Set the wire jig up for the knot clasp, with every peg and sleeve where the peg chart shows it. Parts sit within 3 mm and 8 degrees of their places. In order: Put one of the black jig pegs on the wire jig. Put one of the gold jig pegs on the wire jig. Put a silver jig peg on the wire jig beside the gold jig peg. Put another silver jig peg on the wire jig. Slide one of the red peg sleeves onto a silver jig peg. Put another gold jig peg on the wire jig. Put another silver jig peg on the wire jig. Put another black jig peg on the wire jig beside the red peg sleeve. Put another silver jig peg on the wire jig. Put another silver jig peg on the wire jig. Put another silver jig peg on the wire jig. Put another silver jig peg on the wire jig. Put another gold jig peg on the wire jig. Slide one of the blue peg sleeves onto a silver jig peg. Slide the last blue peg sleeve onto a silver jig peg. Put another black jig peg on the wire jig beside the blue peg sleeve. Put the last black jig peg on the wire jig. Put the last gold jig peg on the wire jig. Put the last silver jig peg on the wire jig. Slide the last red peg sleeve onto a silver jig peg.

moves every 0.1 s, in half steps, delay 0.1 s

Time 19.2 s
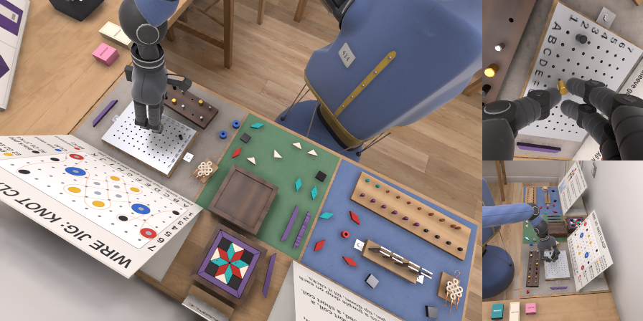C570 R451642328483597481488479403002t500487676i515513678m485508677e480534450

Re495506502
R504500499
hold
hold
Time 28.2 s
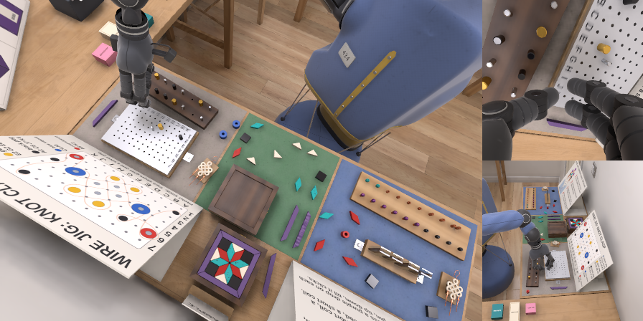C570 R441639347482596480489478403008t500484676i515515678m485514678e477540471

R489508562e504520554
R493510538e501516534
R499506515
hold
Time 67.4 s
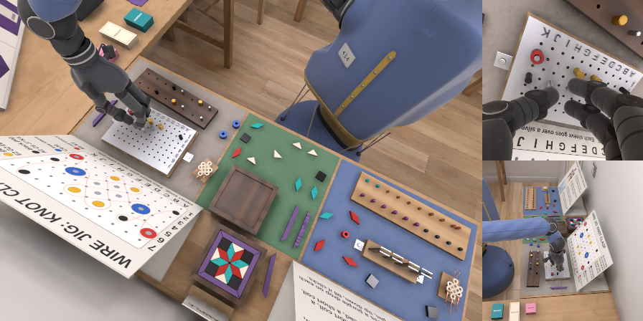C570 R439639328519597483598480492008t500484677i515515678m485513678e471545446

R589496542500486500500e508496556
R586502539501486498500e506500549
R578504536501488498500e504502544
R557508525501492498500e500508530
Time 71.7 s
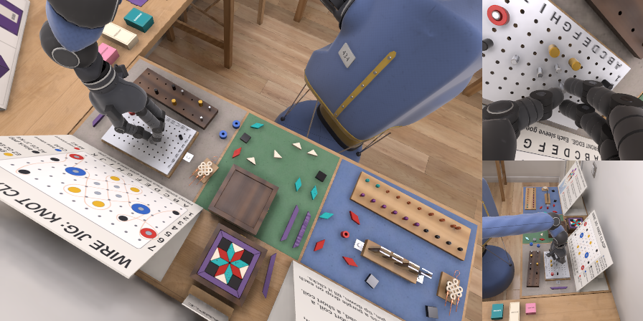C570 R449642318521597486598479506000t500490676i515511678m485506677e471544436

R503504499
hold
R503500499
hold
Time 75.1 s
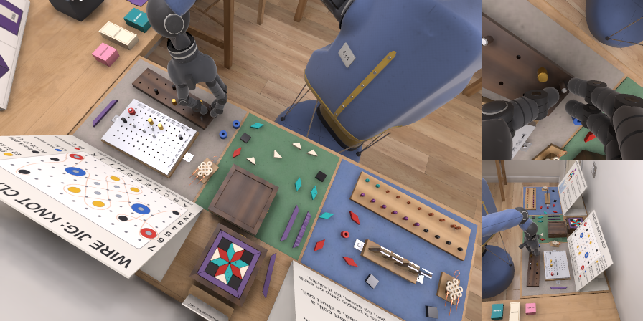C570 R484647342521597486598479506009t500484676i515516679m485515678e471547465

Rt500504500i500494499m500496500
hold
Rt500504500i500494500m500495500
Rt500505500i500495500m500495500
R503490499t500499500i500499500m500499500
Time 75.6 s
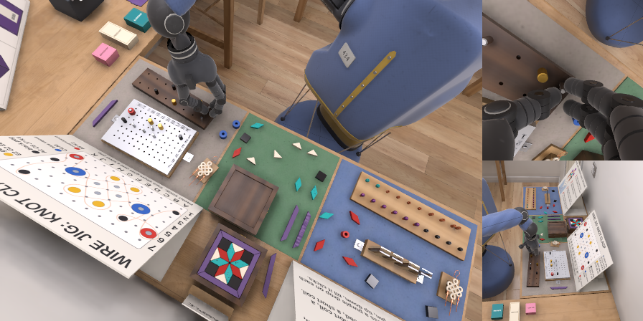C570 R484647342521597486598479506002t500487676i515511678m485511678e471547465

R503478499t500502499i500498498m500499499
R498468495t500503498i500497498e511484500
R486460485t500505498m500498499
R466464464i500497499
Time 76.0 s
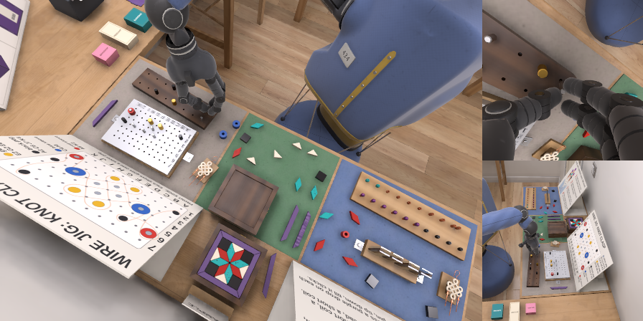C570 R484643341521597485598479506000t500488676i515510678m485509677e473545465

R442476443t500503499i500496499
R426488427e496492422
R421494423e497494414
R424500426e496500416
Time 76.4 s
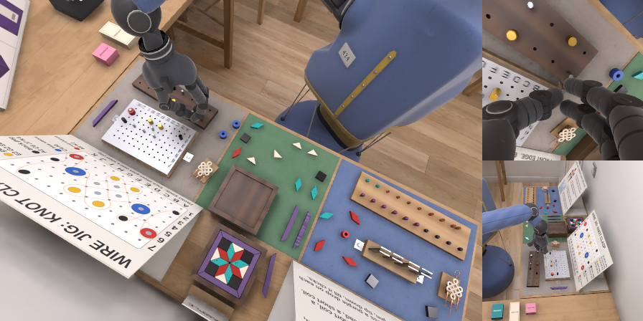C570 R472638330522597486598479506000t500489676i515510678m485507677e473542453

R429506432e493508419
R446516449e490514439
R468522470e489516466
R489520488
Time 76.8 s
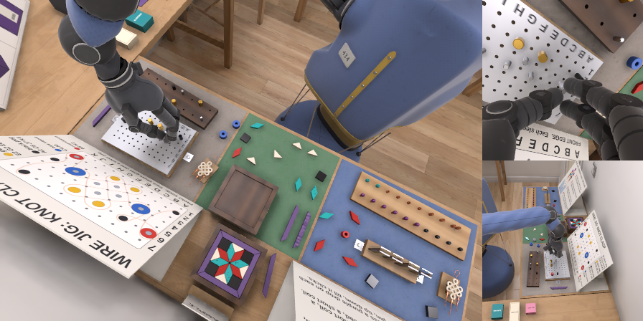C570 R457639316522596486597478506000t500489676i515510678m485507677e473542436

hold
hold
R503496499
hold
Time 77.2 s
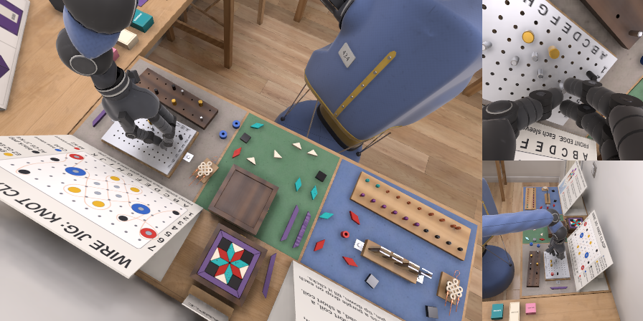C570 R456642315522597486598479506000t500489676i515510678m485507677e472544435

hold
R504500501
R504500501
R502502501
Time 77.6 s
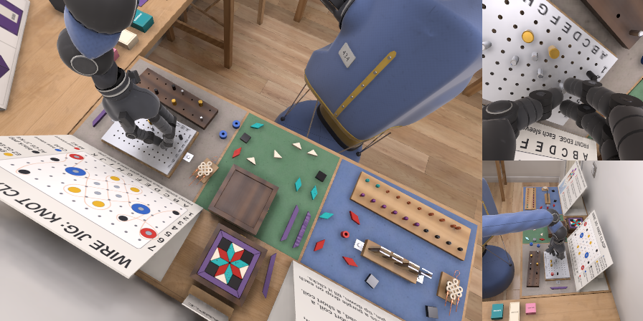C570 R456643315521597486598479506000t500489676i515510678m485507677e472544435

R503502499
R503504499
hold
hold
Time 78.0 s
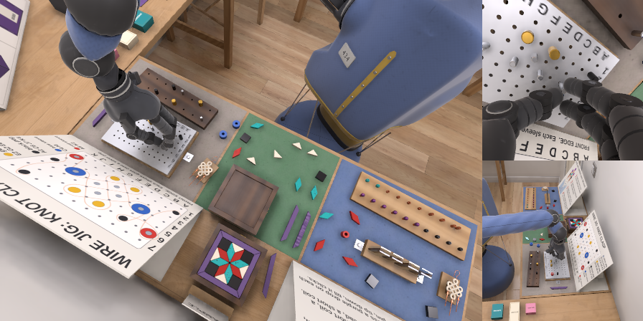C570 R456644315521597486598479506000t500489676i515510678m485507677e471544435

hold
R502500501t500501500i500498499
R502502501t500499500i500499500
R503502499t500498500i500502500m500502500
Rt500497500i500503500m500503500
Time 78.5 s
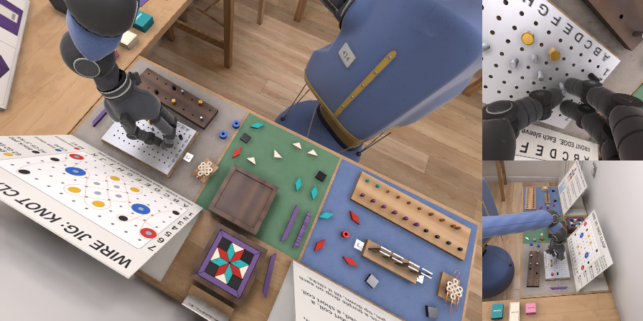C570 R456644315521597486598479506000t500489676i515511678m485507677e471545435

R503490499t500497500i500504500m500504500
R506478502
R516472510500506500500t500498500m500504501
R529472521500514500500
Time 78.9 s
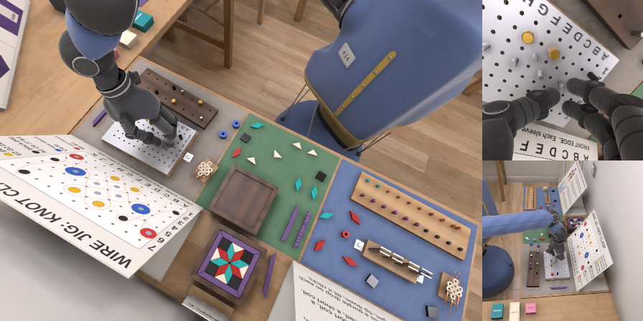C570 R456643315521597486598479506005t500485676i515514678m485511677e471544435

R552480540500522500500t500499500m500503501
R572488555500528500500e494510587
R580496562500532500500e497514592
R578502560500532500500m500501500e496518583
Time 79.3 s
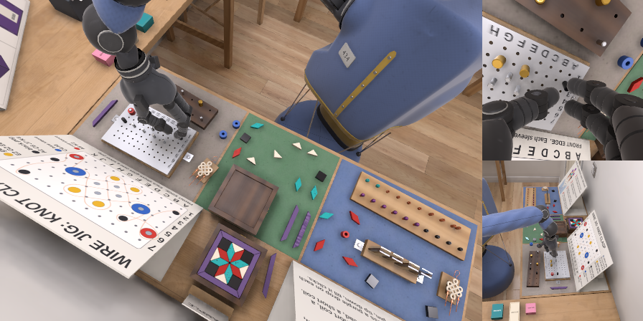C570 R466639323519597482597480491008t500484676i515515678m485513678e471544449

R559508544501524498500e494520559
R537510526501514498500
R519508511501506498500
R508502503501502498500
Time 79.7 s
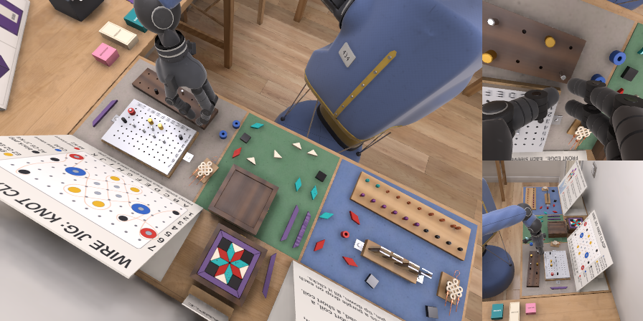C570 R478641333515597479594480473008t500484676i515515678m485514678e471547462

hold
hold
R503512499
R503526499
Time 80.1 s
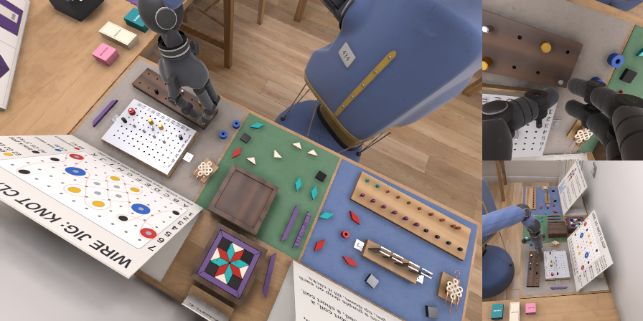C570 R479641334515597479594479472008t500484676i515515678m485514678e470548463

R503526499
R502516501
R502508501
hold
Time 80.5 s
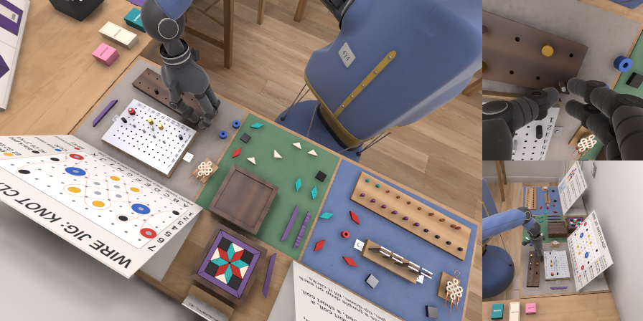C570 R479646333515597479594479472008t500484676i515515678m485514678e468550462

hold
Rt500504501i500494500m500496501
hold
Rt500504500m500495500
R504498499t500505500i500495500m500494500
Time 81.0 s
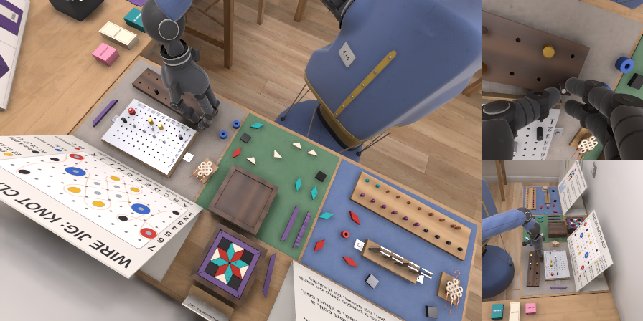C570 R478647334515597479594479472003t500487677i515511679m485512679e468551462

R504492499t500503499i500497499m500498499
R503478499t500503498i500496497m500498498
R499464497500504500500t500505498i500493497m500497499e511484504
R495454496500508500500m500497499
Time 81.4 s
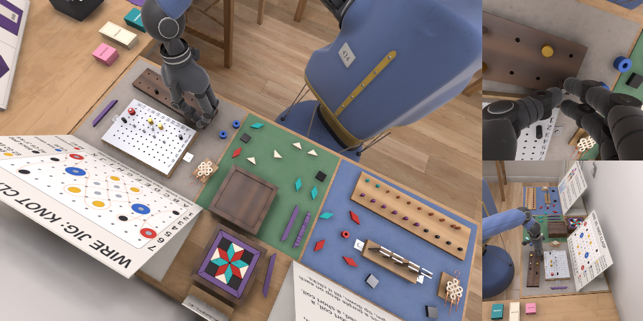C570 R479645334515597479594479472000t500489677i515510679m485508678e469550462

R479454488500516500500
R449462477500524500500
R427476467502528501500e497496471
R414488461502532501500e494500464
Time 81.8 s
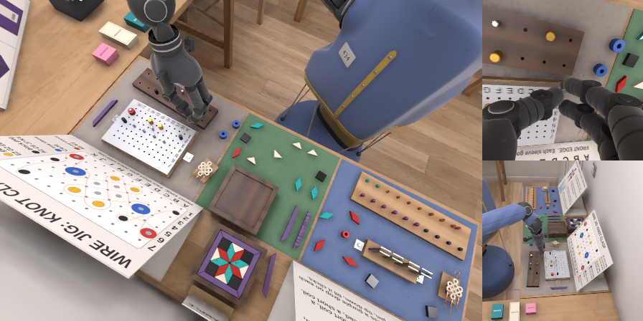C570 R473636331513596477590479461000t500490677i515510679m485506677e471547461

R411496458499532502500e491508461
R409500459499534502500e488512457
R415506463499532502500e486516461
R430520469499530502500e483522464
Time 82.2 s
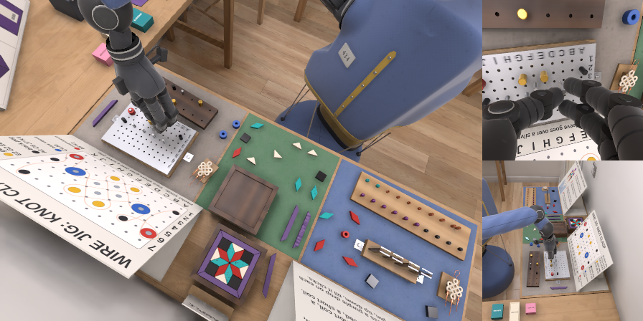C570 R453635322508597475578478441000t500490677i515510679m485506677e469547453

R452532479499522504500
R478532490499512504500
R496522499499506502500
R504508501
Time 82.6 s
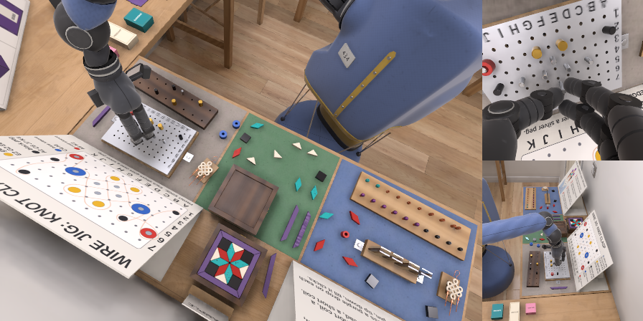C570 R442641317504597474568478430000t500490677i515510679m485506677e467551447

hold
R503498499
hold
R503500499
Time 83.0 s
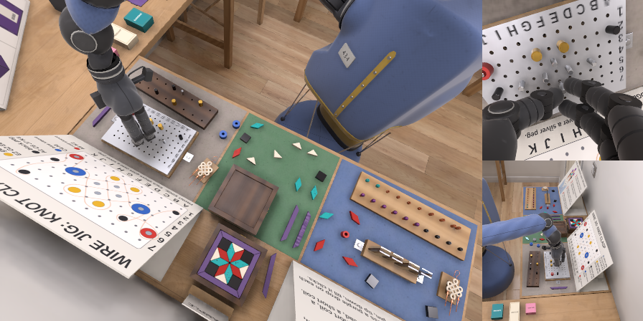C570 R442642318503596474567478429000t500490677i515510679m485506677e466552448

hold
R503500499
R503502499
R503502499
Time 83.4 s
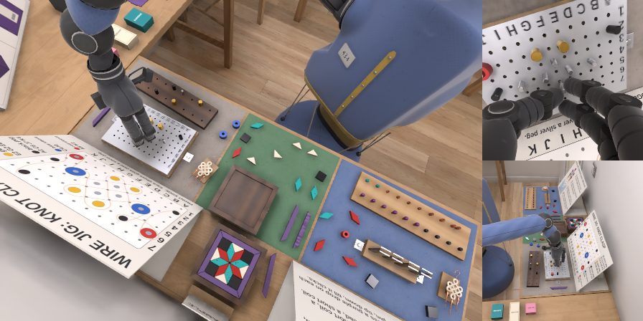C570 R442643317503596474567478429000t500490677i515510679m485506677e466552447

R503502499
hold
R502500501
hold
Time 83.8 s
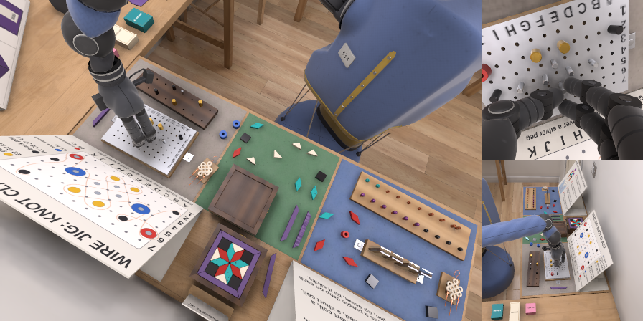C570 R442644317503596474567478429000t500490677i515510679m485506677e466553447

hold
hold
R504500499t500502499i500496499
R504502499t500501500i500499500m500499500
Rt500498500i500501500m500502500
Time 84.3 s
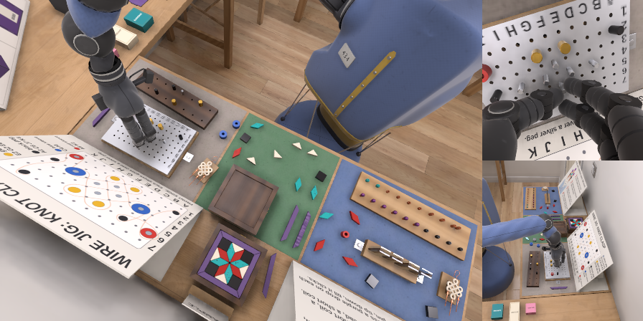C570 R442644318503596474567478429000t500490677i515510679m485506677e465553448

Rt500497500i500503500m500503500
R503490499t500496500i500504499m500505500
R502478501t500492500i500508499m500509501
R506464506500502500500i500506499m500509501
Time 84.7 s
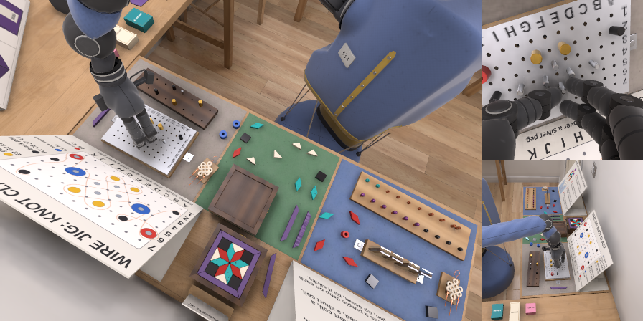C570 R442643318503596474567478429003t500486677i515514679m485509677e466553448

R513458517500504500500
R527464544502508501500i500501500m500504501e514484545
R539478569502512501500m500502500e512490572
R548488585500514500500e510502591
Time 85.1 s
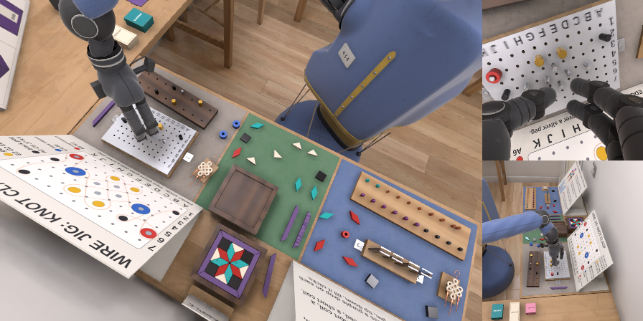C570 R445637322502597474565479427015t500480677i515519678m485517678e468550453

R549496588500512500500m500501500e509512593
R547506583500512500500e508518586
R541512570503512499500e505520570
R528520546503508499500e500520542
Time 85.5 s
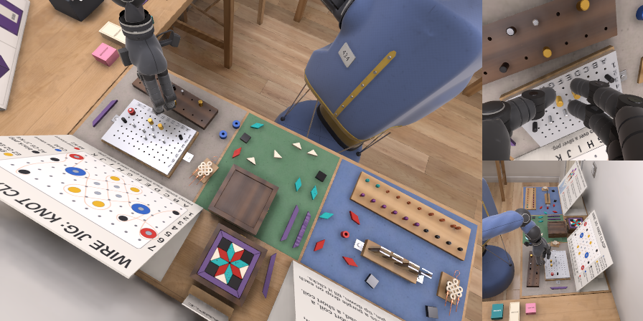C570 R454636341499596473557479421016t500480677i515519678m485518678e470551473

R513524522503504499500e496518522
R504516506e495510507
R504504499501500498500
hold
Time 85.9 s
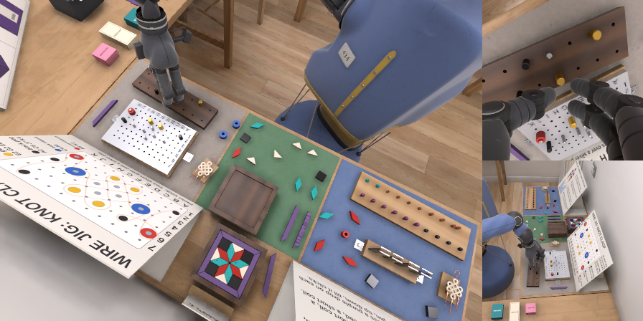C570 R457641347498597474554479418016t500480677i515518678m485518678e470554479

hold
R502512501
R502526501
R502528501
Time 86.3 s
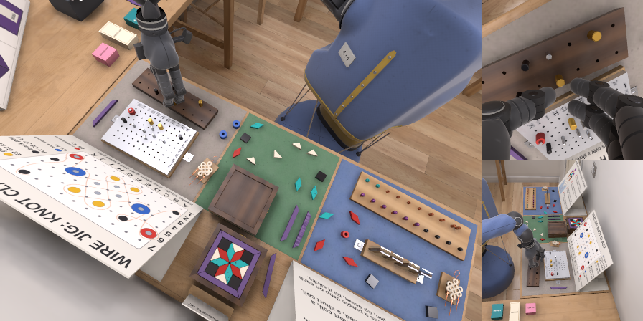C570 R458642347499597474554479418016t500480677i515518678m485518678e470554479

R503516499
R503504499
hold
hold
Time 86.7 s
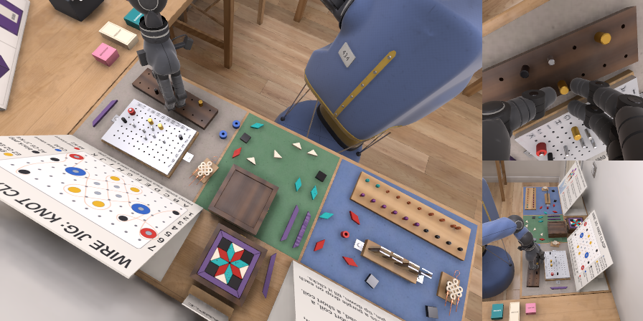C570 R458646348499597474554479418015t500481677i515518678m485518678e469556479

R503502499
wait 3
R501500496
Rt500499500
R503500499
hold
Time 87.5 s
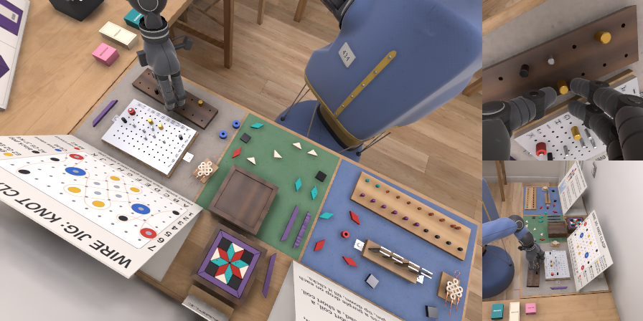C570 R458646347499597474554479418015t500481676i515518678m485518678e468556478

Rt500498501
Rt500502501i500495500m500496500
Rt500503501i500494500m500495500
Rt500504500
Rt500505500i500494500m500495500
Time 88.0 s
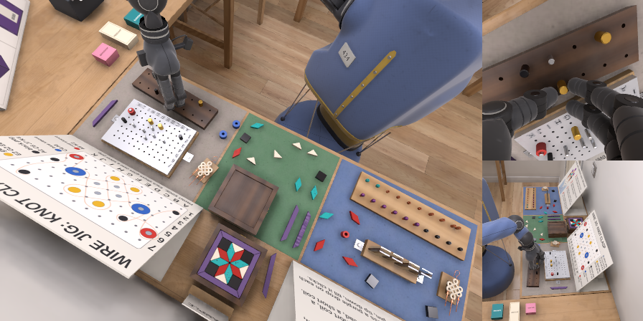C570 R458646347499597474554479418009t500483677i515515679m485514678e468557478

Rt500505500i500494500m500495500
R503498499t500499500i500499499m500495500
Rt500501500i500496499m500499500
Rt500504498i500494497m500499499
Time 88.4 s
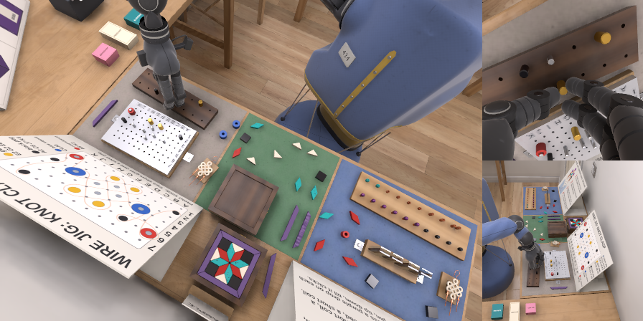C570 R458646347499597474554479418004t500486677i515513679m485509678e468557478

R503496499m500499499
R503486499
R501470498
R495458490e509480493
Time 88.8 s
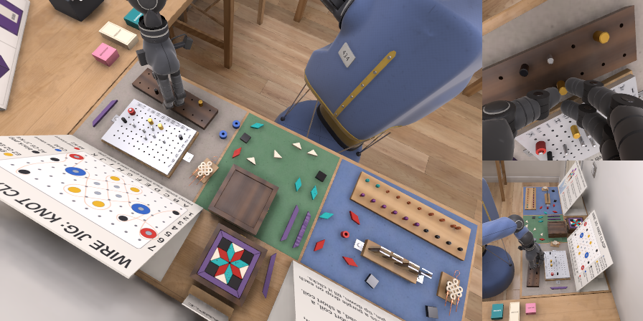C570 R458645347499597474554479418002t500486676i515512679m485508677e469556479

R488454474e508476477
R468464446e498480446
R449478422e488486419
R439490408e485492405
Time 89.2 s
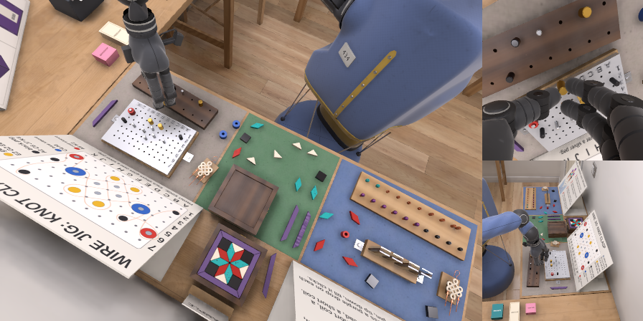C570 R452637339499597474554479419002t500486676i515512679m485508677e470551473

R437496408e485498405
R445506417e487506412
R452516426
R471524456
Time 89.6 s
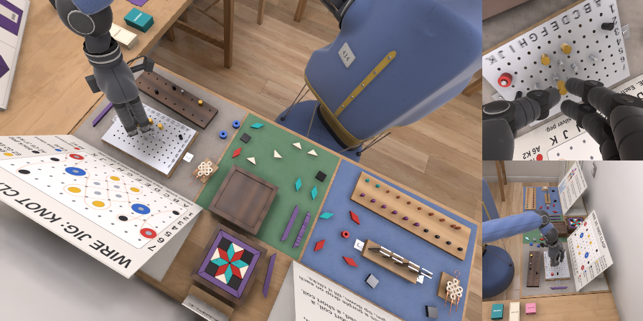C570 R439638320500597475554479418002t500486676i515512679m485508677e468550452

R490526481
R499514497
hold
hold
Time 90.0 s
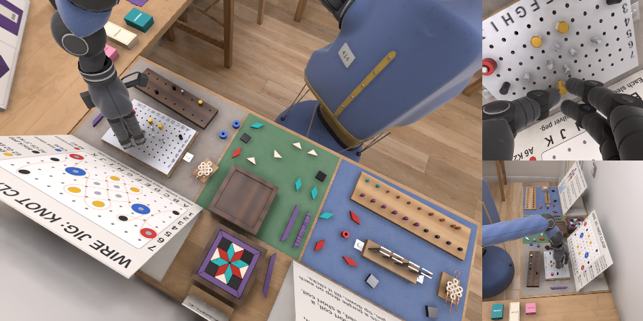C570 R437642316499597474554479419002t500486676i515512679m485508677e466553445

R503498499
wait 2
R503498499
R503500499
R503502499
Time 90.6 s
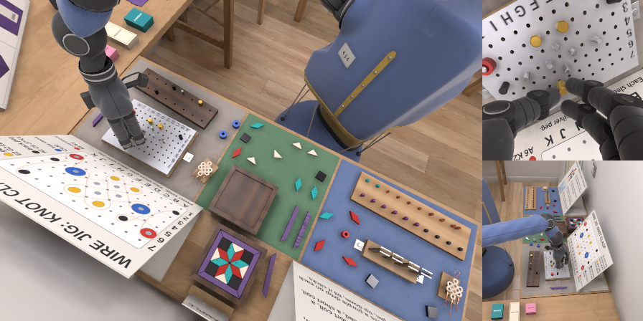C570 R437642316499597474554479419002t500486676i515512679m485508677e465553445

R503504499
R503502499
R503500499
hold
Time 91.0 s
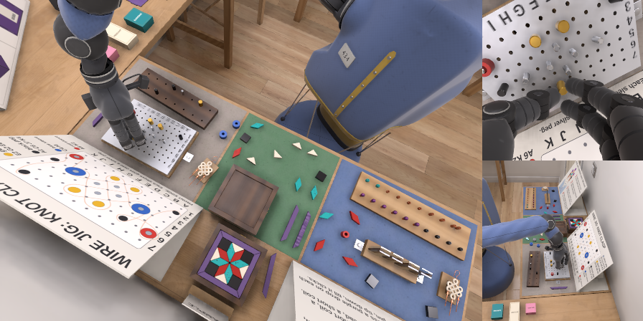C570 R436644316499597474554479418002t500486676i515512679m485508677e465553445

hold
R502500501t500503499i500496499
R502502501t500501500i500499500
R503502499t500499500i500501500m500501500
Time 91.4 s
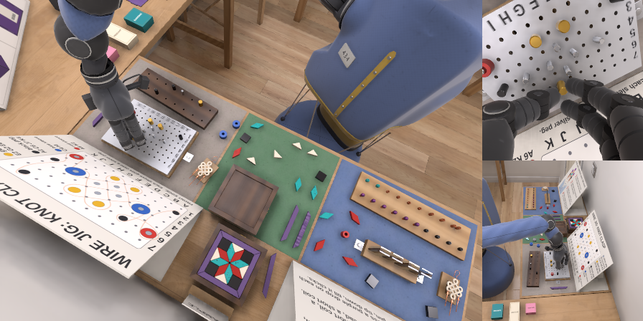C570 R436644316499597474554479418002t500486676i515513679m485508677e465554445

R503498499t500498500i500502500m500503500
R503488499t500496499i500503499m500504500
R506478500500502500500t500495499i500504499m500505500
R521466501502508501500t500491500i500510499m500512500
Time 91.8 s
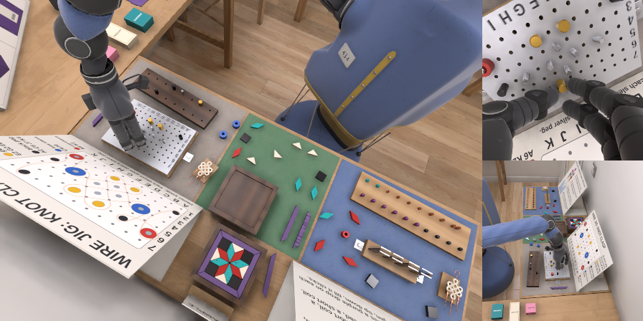C570 R436643316499597474554479418008t500483676i515515679m485511677e465554445

R541462504506516500500i500508500m500511501e517472493
R573470509509524499500i500506500m500509501e519468490
R597486513511530498500e517474489
R607494515511532498500e525464483
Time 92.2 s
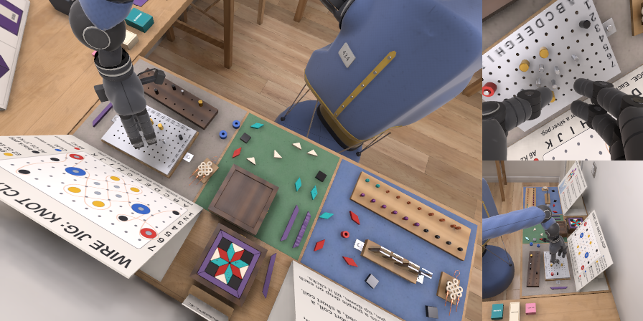C570 R448637318496598479541482411025t500475676i515523678m485522678e468548445

R609498516512532496500m500501500e535452479
R612496514513532494500e530460477
R607496515513532494500e530462475
R609498516513532492500e537456475
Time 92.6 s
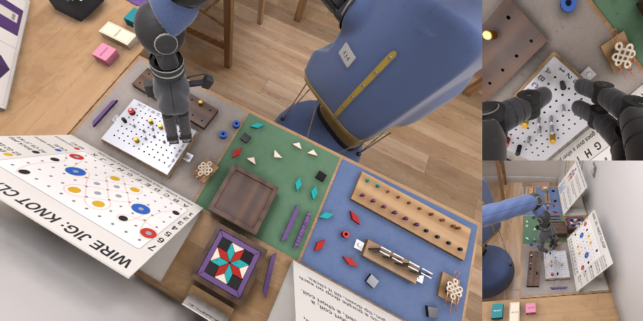C570 R471637322494599488518489402026t500475677i515524678m485523678e475539442

R607500515512532491500e528470476
R595516513510530491500e504496476
R574532512509526493500e490514475
R545540505506520494500e483520477
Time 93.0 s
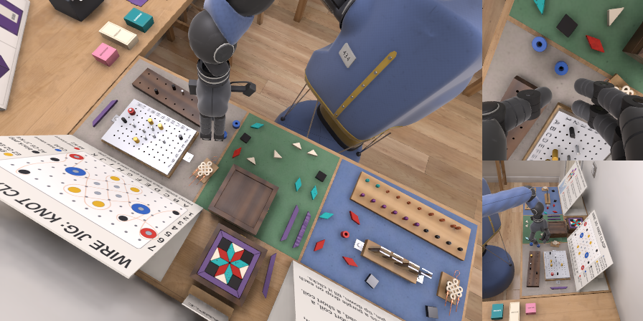C570 R492640326497600497495497400026t500475677i515524678m485523678e481532437

R520534499504512495500
R507518498
hold
hold
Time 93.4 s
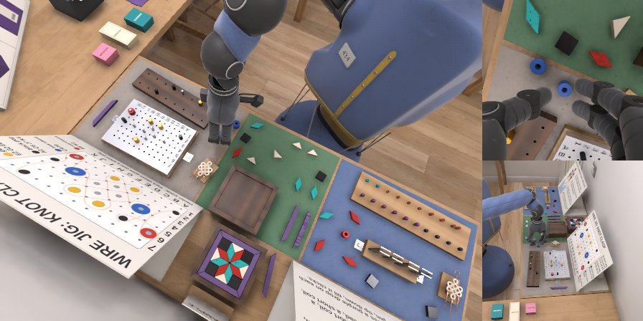C570 R496646326499600500487500401026t500475677i515524678m485523678e478535433

hold
hold
R502516501
R502530501
